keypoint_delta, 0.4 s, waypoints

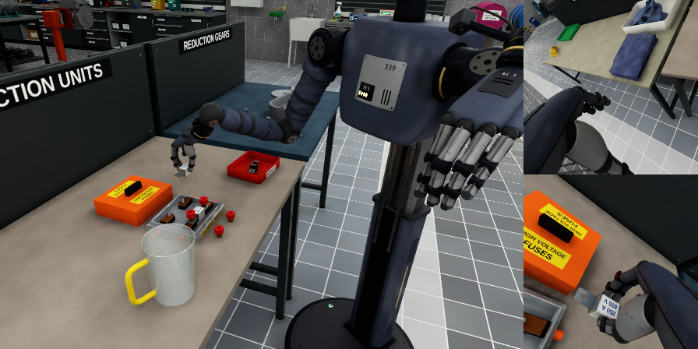R -245 556 1064, 0 100 0, -89 0 45, 23, tips 14 28 124, 24 65 125, 6 66 125, -10 42 56, -22 41 51. L 244 212 392, 0 100 0, 82 0 58, 96, tips 15 12 123, 21 -106 124, 4 -106 125, -13 -107 122, -28 -104 102. Base. Camera 659, 1 48 88, 100 -2 0

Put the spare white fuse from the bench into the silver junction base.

R493502381488499506513500490t502521493i498488497m500490496r500500500l501499501 L500500500 B500500500
